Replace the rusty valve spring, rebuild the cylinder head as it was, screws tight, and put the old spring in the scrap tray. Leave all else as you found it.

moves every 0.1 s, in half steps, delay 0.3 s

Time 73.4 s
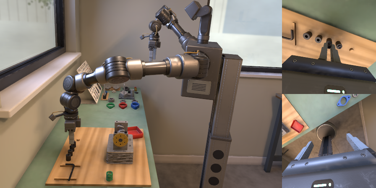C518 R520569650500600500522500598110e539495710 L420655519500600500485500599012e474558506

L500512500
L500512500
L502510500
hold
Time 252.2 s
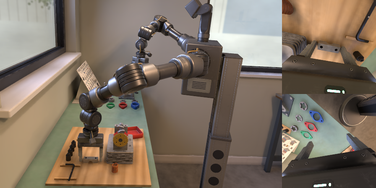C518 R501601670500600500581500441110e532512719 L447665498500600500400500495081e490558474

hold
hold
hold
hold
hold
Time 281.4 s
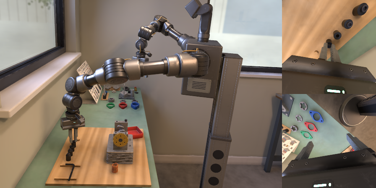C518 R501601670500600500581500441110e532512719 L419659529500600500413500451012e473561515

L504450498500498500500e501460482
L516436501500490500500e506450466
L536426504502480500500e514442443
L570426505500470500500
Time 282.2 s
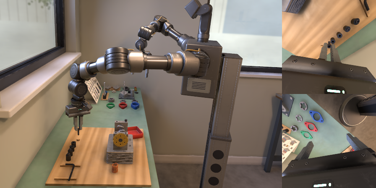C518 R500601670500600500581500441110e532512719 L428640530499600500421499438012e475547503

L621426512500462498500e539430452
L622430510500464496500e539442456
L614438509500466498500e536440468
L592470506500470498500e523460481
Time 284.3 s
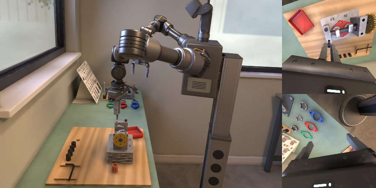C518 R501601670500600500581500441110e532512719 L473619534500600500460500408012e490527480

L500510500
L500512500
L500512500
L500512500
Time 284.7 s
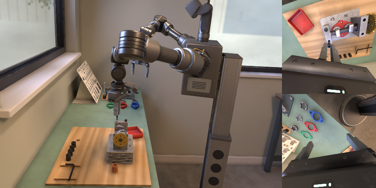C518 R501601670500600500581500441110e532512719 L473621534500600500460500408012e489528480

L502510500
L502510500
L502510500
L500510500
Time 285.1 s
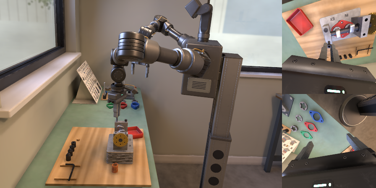C518 R501601670500600500581500441110e532512719 L473623534500600500460500408012e489529480

L500510500
L500512500
L500512500
L500512500
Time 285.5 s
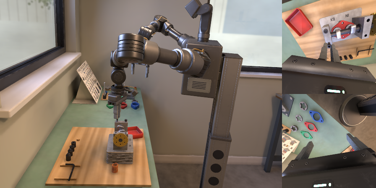C518 R501601670500600500581500441110e532512719 L473625534500600500460500408012e488531480

L500510500
L500508500
hold
L500500500
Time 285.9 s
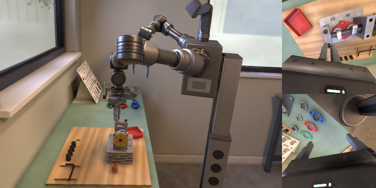C518 R501601670500600500581500441110e532512719 L473627534500600500460500408012e488532481

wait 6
L500500500500506500500
L502502500500546500500
L502502500500592500500
L502502498500620500500e500498504
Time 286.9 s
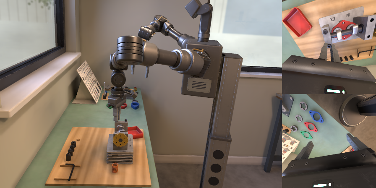C518 R501601670500600500581500441110e532512719 L473628534500600500460500408012e488533481

L502502498500628500500
L502502498500626500500
L500502498498626500500e498494506
L500502498498628500500
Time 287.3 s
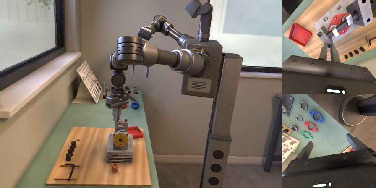C518 R501601670500600500581500441110e532512719 L473628534500600500422500438012e488533481

L500502498500628502500
L498502498500628502500e500496504
L498502498500628500500
L498502498498628500500
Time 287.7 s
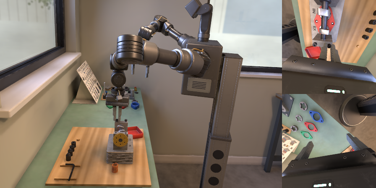C518 R501601670500600500581500441110e532512719 L474628534500600500401500517012e487532481

L498502498500628502500e502494502
L496502500500628502500
L496502500500628502500
L496502500500628500500
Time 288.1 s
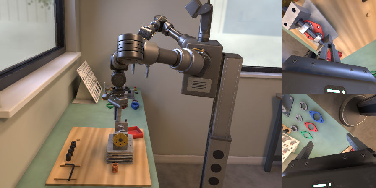C518 R501601670500600500581500441110e532512719 L474628534500600500448500585012e488531481

L496502500500626500500e498514498
L498502502500626502500
L498502502500628502500
L498502502500628502500e500496504
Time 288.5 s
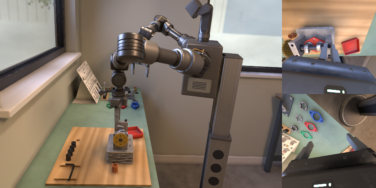C518 R501601670500600500581500441110e532512719 L474628533500600500530500595012e488531481

L498502502500628500500
L498502504500628500500
L500502504500628500500e498496504
L500502504500626500500
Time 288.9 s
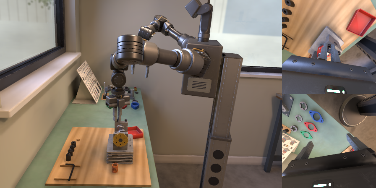C518 R501601670500600500581500441110e532512719 L474628533500600500591500541012e488532481

L500502504500626500500
L500502504500628500500e500494504
L502502502500620500500
L502502502500582500500
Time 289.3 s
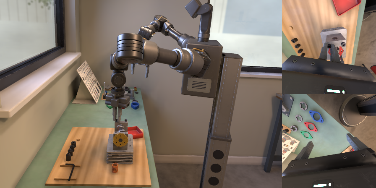C518 R501601670500600500581500441110e532512719 L473628533499600500591500459012e488531481

hold
hold
hold
L502502502500450498510
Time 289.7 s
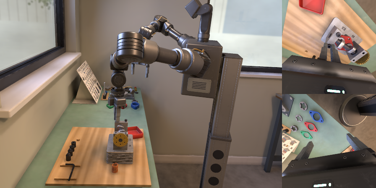C518 R501601670500600500581500441110e532512719 L473628533499600500538500407012e488530482

L502502502500400498509
L502502502502368500500e500504498
L500502502502364500500
L500498500500364500500
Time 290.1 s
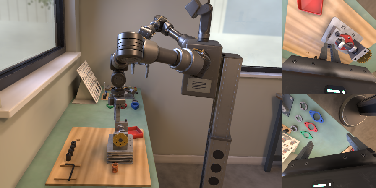C518 R501601670500600500581500441110e532512719 L473628533499600500542500409012e488530482

L502500500500366500500e498504502
L500500500500366500500
L500500500502366500500
L500500500502366500500e502504496
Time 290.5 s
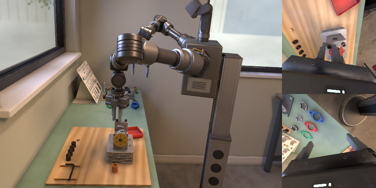C518 R501601670500600500581500441110e532512719 L474629534500600500597500475021e488531481

L500500500500366500500
L500500500500366500500
L502500500500366500500
L500500500500366500500e500504498
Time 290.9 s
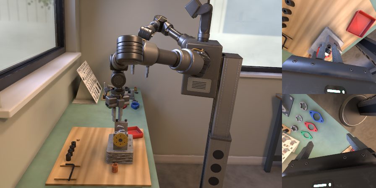C518 R501601670500600500581500441110e532512719 L474629534500600500579500561021e488532481

L500500500500366500500
L500500500500364500500
L502500500500364500500e500500496
L500500500502364500500
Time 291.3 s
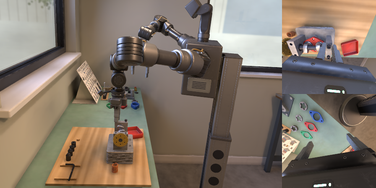C518 R501601670500600500581500441110e532512719 L474629534499600500503500600021e488534480

L500500500502366500500
L500500500500366500500
L500500500500364498500e498504504
L500500502500366500500
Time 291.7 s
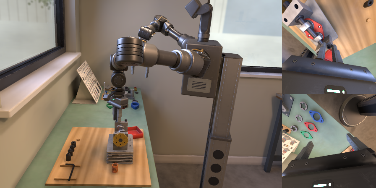C518 R501601670500600500581500441110e532512719 L473629534499600500424499564021e488534480

L500500500500366500500
L502500500500366500500e500502498
L500500500502382500479
L500500500502466500500
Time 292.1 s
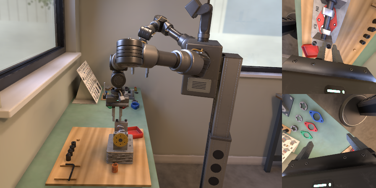C518 R501601670500600500581500441110e532512719 L473629534500600500402500480021e488535480

L502500500500558500500
L500500500498618500500e498492506
L500500500498634500500
L500500500500636500500
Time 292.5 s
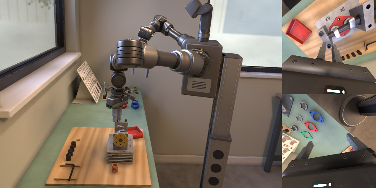C518 R501601670500600500581500441110e532512719 L473629534499600500436500423013e488536479

L500500498500634500500e502494498
L500500498500634500500
L498500498498636502500
L498500500498636502500e498494504
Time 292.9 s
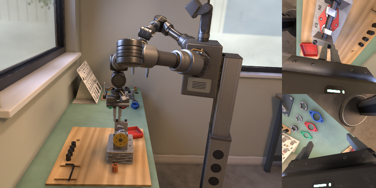C518 R501601670500600500581500441110e532512719 L474629534500600500400500495012e488535480

L498500500500634502500
L498500500500634500500e500490504
L498500500500634500500
L498500500500634500500
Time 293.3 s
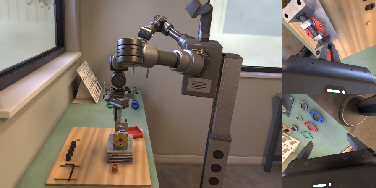C518 R501601670500600500581500441110e532512719 L474629534500600500434500575012e488535480

L498500500500634502500e500496504
L498500500500634502500
L498500502500634502500
L498500502500636500500e500494504
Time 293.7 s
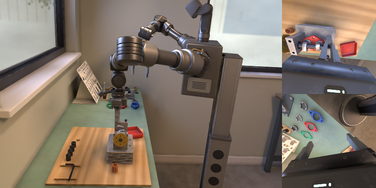C518 R501601670500600500581500441110e532512719 L474629533500600500517500599012e488533480

L498500502500634500500
L498500502500634500500
L500500502500634500500e500490502
L500500502500634500500
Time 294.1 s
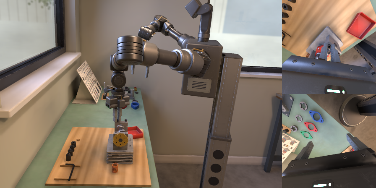C518 R501601670500600500581500441110e532512719 L474629533500600500588500548012e488533481

L500500502500634500500
L500500502500634500500
L500500502500626500500e500492502
L500500502500586500500
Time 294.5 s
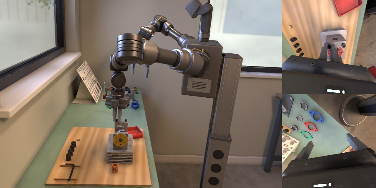C518 R501601670500600500581500441110e532512719 L474629533500600500592500461012e487531482

hold
hold
hold
L500500502500450500510
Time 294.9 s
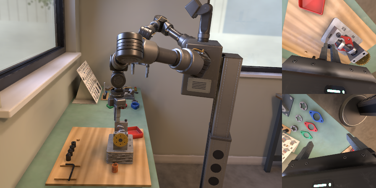C518 R501601670500600500581500441110e532512719 L473629533500600500537500407012e487530482

L500500502500400500500
L500500502500370500500e500506496
L500500500500366500500
L502500498500364500500
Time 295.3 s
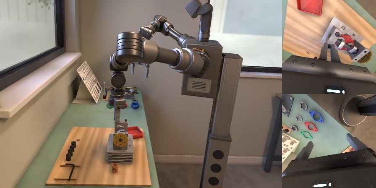C518 R501601670500600500581500441110e532512719 L473629533500600500542500409012e487530482

L502500498500364500500e500506498
L502500500500366500500
L500500500500366500500e500498498
L500500500500364500500
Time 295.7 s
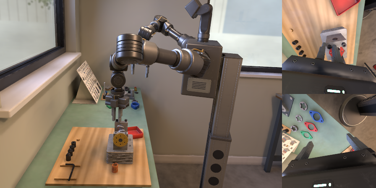C518 R501601670500600500581500441110e532512719 L473629534500600500597500475022e487532481

L500500500500366500500
L500500500500364500500
L500500500500366502500e500500498
L500500500500366500500
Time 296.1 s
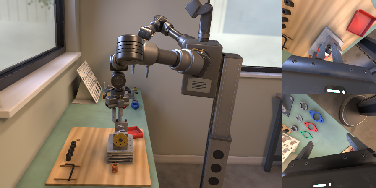C518 R501601670500600500581500441110e532512719 L473629534500600500580500560022e487532481

L502500500500364500500
L500498502500364500500
L500500500500366500500e500502498
L500500500500366500500
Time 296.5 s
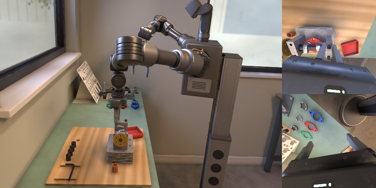C518 R501601670500600500581500441110e532512719 L473629533499600500503500600022e487533481

L500500500500364500500
L500500500500366500500e500502496
L500500500502366500500
L500500500502366500500
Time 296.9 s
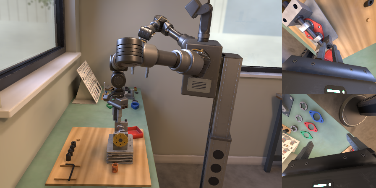C518 R501601670500600500581500441110e532512719 L473629534500600500424500565022e487534480

L502500500500366500500e500502496
L502500500500366500500
L500498500500382500478
L500500500500464500500
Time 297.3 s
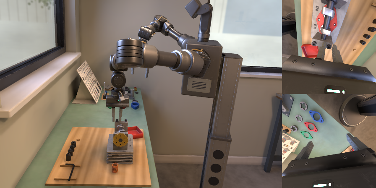C518 R501601670500600500581500441110e532512719 L473629534499600500402500480022e488536480

L500500500500558500500e500496502
L500500500500618500500
L500500500500634500500
L500500500498636500500e498494506
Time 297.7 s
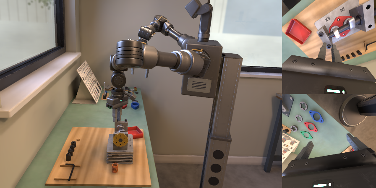C518 R501601670500600500581500441110e532512719 L474629534499600500436500423013e488536480

L500500500498636500500
L500500500500634500500
L500500500500634500500e500496502
L498500500500634500500
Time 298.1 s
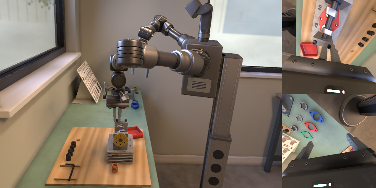C518 R501601670500600500581500441110e532512719 L474629534500600500400500495012e488536480

L498500500500634500500e500490504
L498500500500634500500
L498500500500634502500
L498500500500634502500e500494502
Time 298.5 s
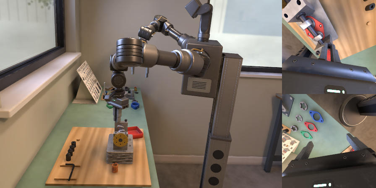C518 R501601670500600500581500441110e532512719 L474629534500600500434500575012e487535480

L498500500500636502500
L498500500500634500500
L498500502500636500500e500492502
L498500502500634500500
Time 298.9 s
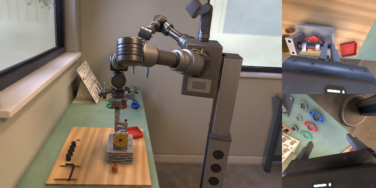C518 R501601670500600500581500441110e532512719 L474629533500600500517500598012e488534481

L498500502500634502500
L498500502500636502500e500494502
L500500502500634500500
L500500502500634500500
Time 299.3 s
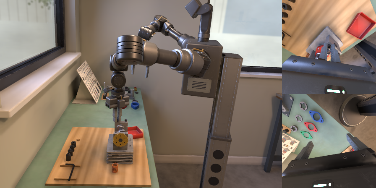C518 R501601670500600500581500441110e532512719 L474629533500600500588500548012e487532481

L500500502500634500500e500494502
L500500502500634500500
L500500502500628500500
L500500502500586500500
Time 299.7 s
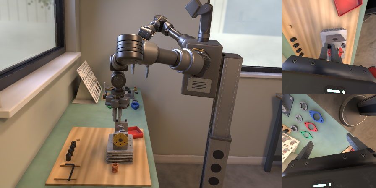C518 R501601670500600500581500441110e532512719 L474629533500600500592500461012e487532482

hold
hold
hold
L500500500500450500510e500496502
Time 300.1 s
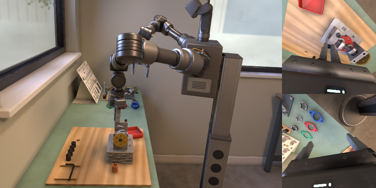C518 R501601670500600500581500441110e532512719 L473629533500600500537500407012e487531482

L500500500500400500509
L500500502500368500500
L500500500500366500500e500506498
L500500498500366500500
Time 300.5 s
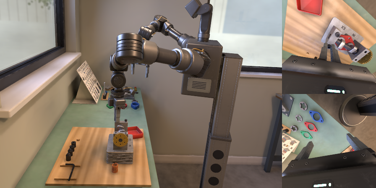C518 R501601670500600500581500441110e532512719 L473629533500600500542500409012e487531482

L502500498502364500500
L502500500502364500500e502502496
L502500500500364500500
L500500500500366500500
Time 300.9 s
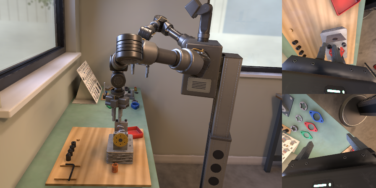C518 R501601670500600500581500441110e532512719 L473629534500600500597500474021e487532482

L500500502500366500500
L500500500500366500500e500504498
L500500500500366500500
L500500500500366500500
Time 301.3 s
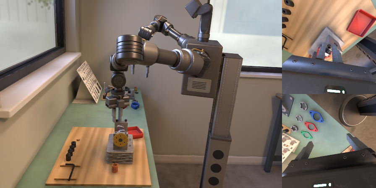C518 R501601670500600500581500441110e532512719 L474629534500600500580500560021e487533481

L500500500500364500500e500502496
L500500500500364500500
L500500500500366500500
L502500500500366500500e500504496
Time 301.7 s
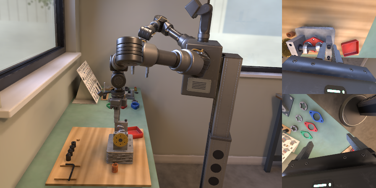C518 R501601670500600500581500441110e532512719 L473629534500600500503500600021e487534481

L500500500500366500500
L500498500500364500500
L500500500500366500500e500504496
L500500500502364500500
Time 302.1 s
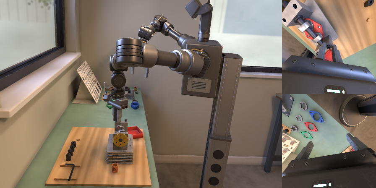C518 R501601670500600500581500441110e532512719 L473630534500600500424500565021e487535480

L500500500502366500500
L502500500500366500500e500500498
L502500500500382500479
L500498502500466500500
